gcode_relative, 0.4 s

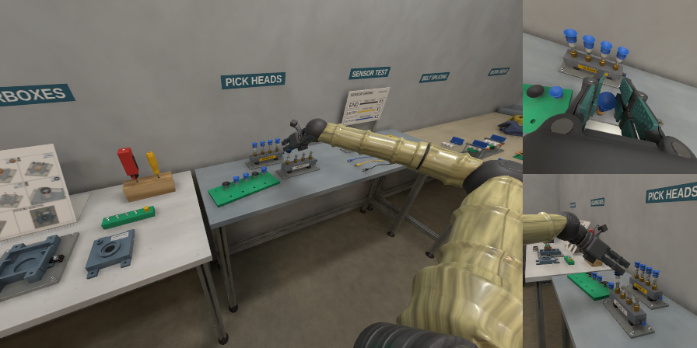R 813 -588 1022, 80 -8 -60, -10 -99 0, 28. Camera 128 -45 1424, 73 -41 -55, -50 -87 0

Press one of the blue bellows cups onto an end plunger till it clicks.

G91 G1 X-0.4 Y0.1 Z-13.7 A0.0 B0.0 C0.0 S0.4
